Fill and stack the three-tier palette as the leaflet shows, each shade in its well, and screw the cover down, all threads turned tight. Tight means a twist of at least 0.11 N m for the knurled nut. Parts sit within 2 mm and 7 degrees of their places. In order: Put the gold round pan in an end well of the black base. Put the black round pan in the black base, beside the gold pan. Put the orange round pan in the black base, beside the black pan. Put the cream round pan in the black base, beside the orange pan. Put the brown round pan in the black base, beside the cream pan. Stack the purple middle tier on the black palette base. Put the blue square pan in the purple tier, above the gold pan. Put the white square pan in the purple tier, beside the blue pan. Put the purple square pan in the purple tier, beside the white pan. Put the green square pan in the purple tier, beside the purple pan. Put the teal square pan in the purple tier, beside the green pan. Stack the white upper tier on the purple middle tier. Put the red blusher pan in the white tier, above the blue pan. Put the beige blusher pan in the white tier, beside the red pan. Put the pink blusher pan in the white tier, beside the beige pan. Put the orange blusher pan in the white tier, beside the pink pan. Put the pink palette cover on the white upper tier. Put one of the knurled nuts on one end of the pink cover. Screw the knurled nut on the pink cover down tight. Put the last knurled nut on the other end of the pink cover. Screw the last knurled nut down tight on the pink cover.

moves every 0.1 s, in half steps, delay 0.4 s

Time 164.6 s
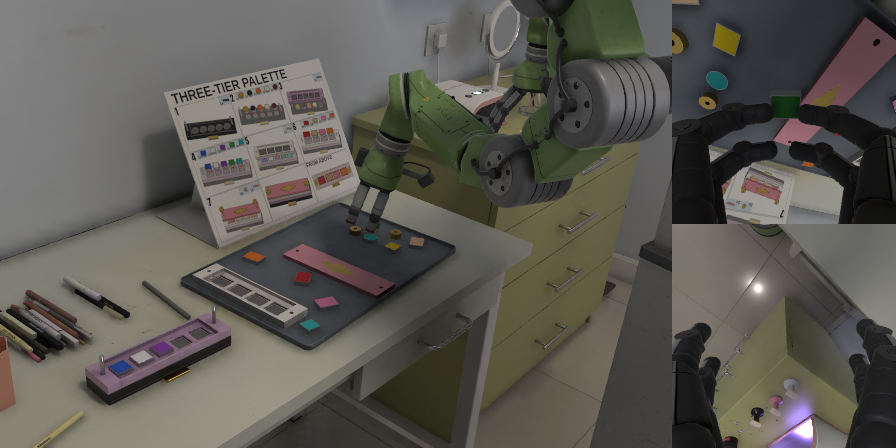C526 R604630630500600500400500498126t518426647i518574647m482574647r482426647e639584563 L516655563476597505482500402018t518518631i518484631m482487629r482513629e567597492

L426494418499470502500
L427494415499470502500
L428494413499468502500
L431494412499468502500
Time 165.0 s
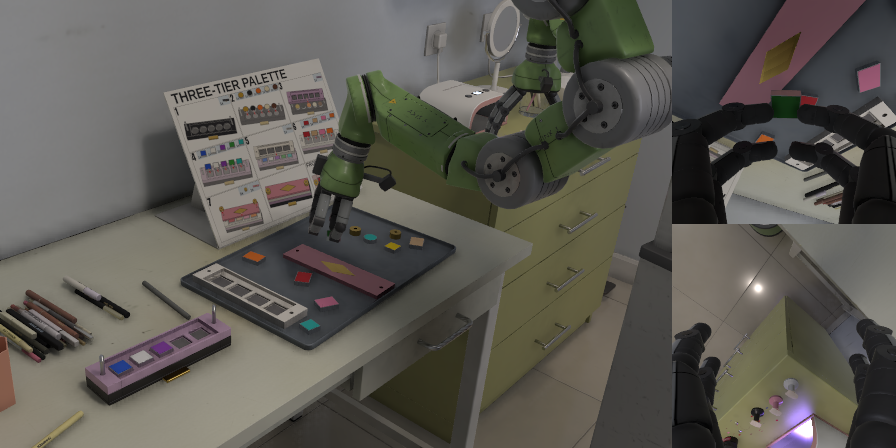C526 R604630630500600500400500498126t518426647i518574647m482574647r482426647e639584563 L497654546475597498506500400018t518518631i518484631m482487629r482513629e566596492

L434494411497470501500
L434494409497470501500
L436494410499470502500
L436494410499470502500
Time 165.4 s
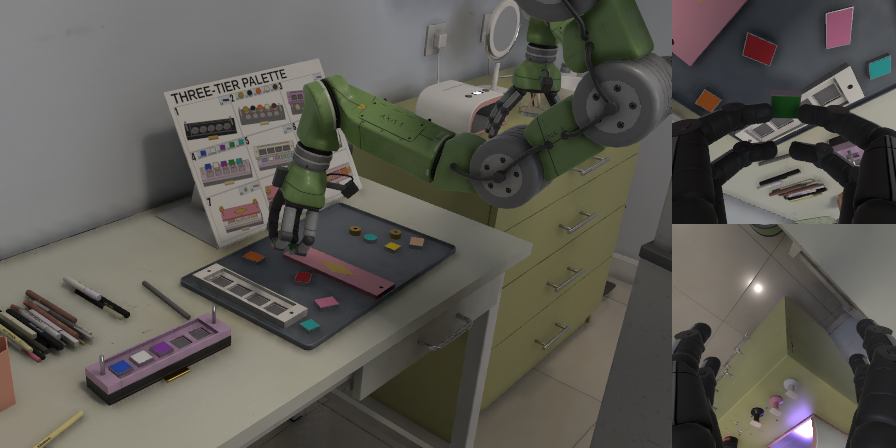C526 R604630630500600500400500498126t518426647i518574647m482574647r482426647e639584563 L483653531476597494525500403018t518518631i518484631m482487629r482513629e563596493

L436494410498470504500
L434494409498470504500
L436494410497468501500
L437498413497470501500
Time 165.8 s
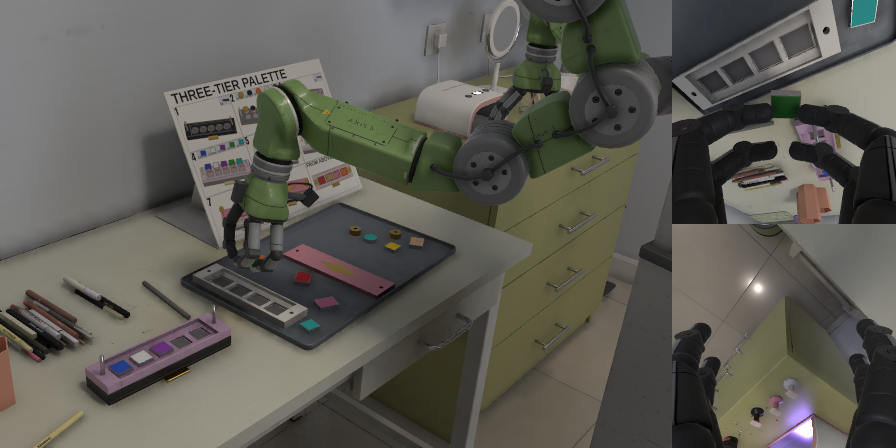C526 R604630630500600500400500498126t518426647i518574647m482574647r482426647e639584563 L468652511478597488547500412018t518518631i518484631m482487629r482513629e554595494

L446514426499478502500
L462532444499486502500
L480538468
L494536488499498502500
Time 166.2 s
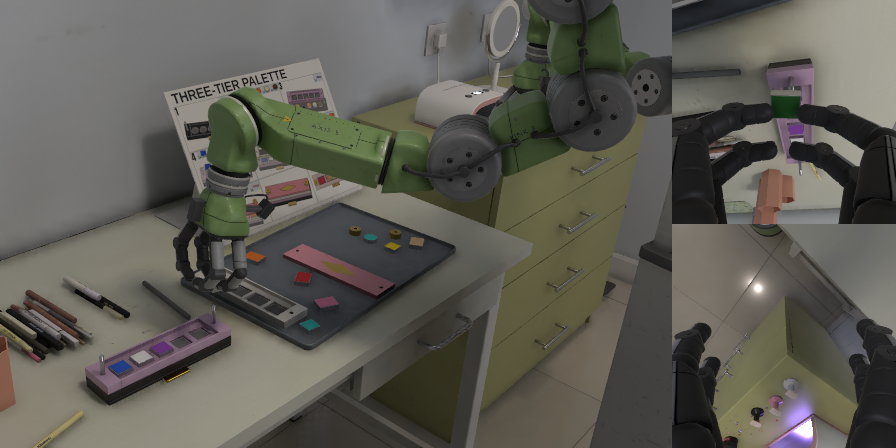C526 R604630630500600500400500498126t518426647i518574647m482574647r482426647e639584563 L454651492481597483566500425018t518518631i518484631m482487629r482513629e541593492

L501520498
L502506501
hold
hold
